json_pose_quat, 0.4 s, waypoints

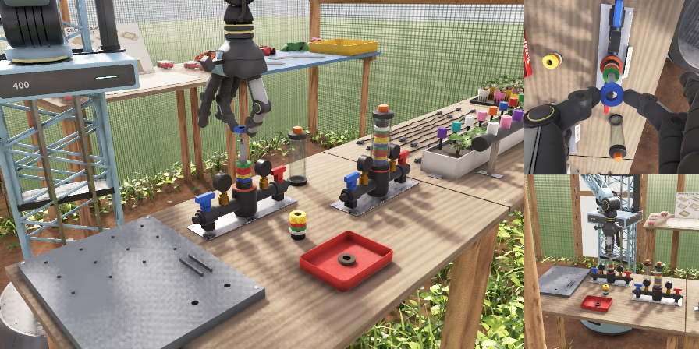R 587 355 198, 0 -1 -100, -94 -34 0, 27, tips 0 -26 175, 30 95 176, 0 24 177, -30 106 172. Camera 1447 -19 459, -83 41 -37, 45 89 -2
{"arm": {"position": [0.587, 0.355, 0.198], "rotation": [0.003, 0.819, -0.574, 0.002], "gripper": 0.027, "thumb": [0.000, -0.026, 0.175], "index": [0.030, 0.095, 0.176], "middle": [0.000, 0.024, 0.177], "ring": [-0.030, 0.106, 0.172]}}

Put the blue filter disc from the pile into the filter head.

{"arm": {"position": [0.588, 0.357, 0.181], "rotation": [0.004, 0.818, -0.575, 0.001], "gripper": 0.012, "thumb": [0.000, -0.019, 0.173], "middle": [0.000, 0.013, 0.174], "ring": [-0.030, 0.108, 0.171]}}
